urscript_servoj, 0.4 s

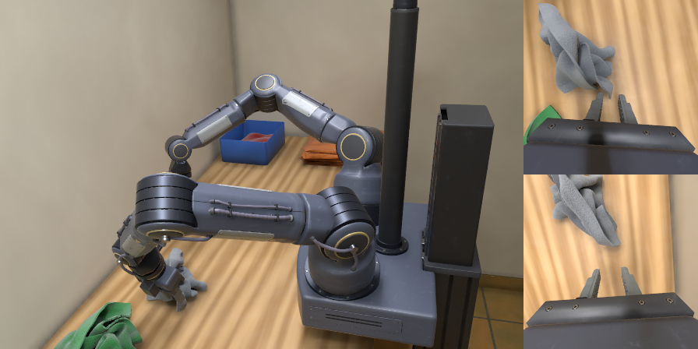R joints 17 65 40 75 -55 62 -48, 575 -104 112, 0 17 -98, 100 -8 -2, 38. L joints 31 58 32 94 -34 45 -88, 473 161 64, -10 -41 -91, -97 25 0, 27. Torso joints 575. Base. Camera -46 979 809, 29 -86 -41, -95 -29 -5
servoj([0.2918, 1.1361, 0.7045, 1.3116, -0.9572, 1.0760, -0.8392]) # right
rq_move(166) # right
servoj([0.5473, 1.0091, 0.5500, 1.6416, -0.5992, 0.7860, -1.5332]) # left
rq_move(192) # left
set_torso([0.575])
set_base([0.000, 0.000, 0.0000])

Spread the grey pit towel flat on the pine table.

servoj([0.5199, 1.0712, 0.5118, 1.6364, -0.6291, 0.7225, -1.5106]) # left
set_base([0.000, 0.000, 0.0001])
